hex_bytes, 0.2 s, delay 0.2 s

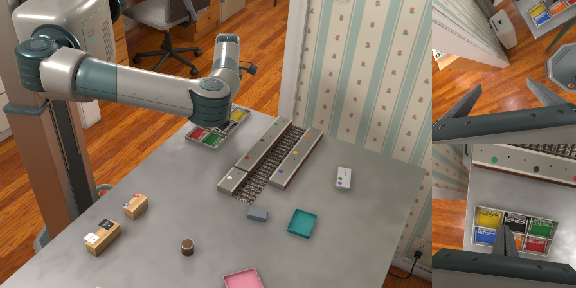R 34 873 1228, 0 100 0, -49 0 -87, 2. L -28 664 1644, 38 92 -5, -73 27 -62, 128. Base. Camera 900, 0 63 78, 100 0 0

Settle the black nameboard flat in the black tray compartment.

8008008007FE7FE818FAA800800800800800800000800800800
